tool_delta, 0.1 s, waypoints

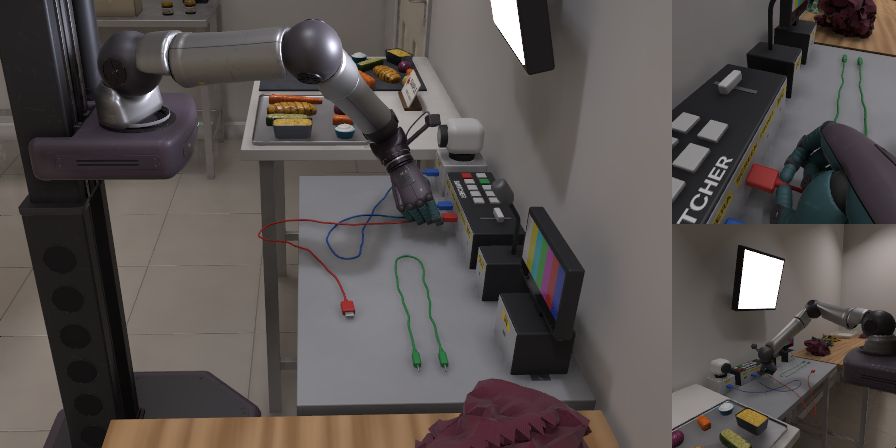R 222 687 1294, 53 85 3, 3 2 -100, 0, tips 17 37 106, 19 54 108, 7 45 63, -10 43 57, -22 41 52. Base. Camera 1518, 1 47 88, 100 -1 0

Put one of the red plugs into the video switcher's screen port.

R498500499499499501501t502503499i501495498m500499502r500499501l501499501 B500500500
